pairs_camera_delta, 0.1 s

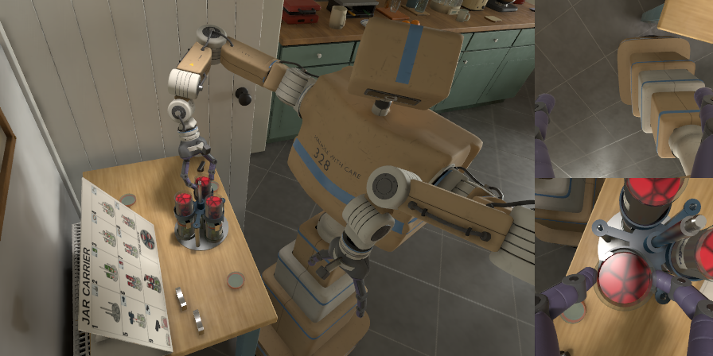R -204 9 1076, 16 87 47, -73 42 -54, 48, tips 0 -32 146, 0 32 146. L 150 238 756, -10 71 70, -62 -59 52, 126, tips 0 75 146, 0 -74 147. Base. Camera 955, 10 -71 -70

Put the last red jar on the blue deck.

R: position x=+0 y=+0 z=+1 grip=+6 thumb thumb_x=+0 thumb_y=-4 thumb_z=+0 index index_x=+0 index_y=+4 index_z=+0 | L: position x=+0 y=+0 z=+0
